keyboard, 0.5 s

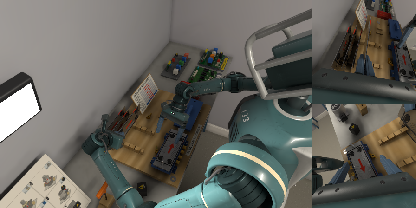R 67 814 620, -31 81 -50, -77 9 63, 91. L -136 810 621, 32 63 71, 91 0 -42, 3. Base. Camera 946, 2 71 71, 100 -2 0

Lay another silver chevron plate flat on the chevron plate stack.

R> a26 r28 w24 k9 e19 l3 L> d13 r38 s7 i1 q13 l8 x3
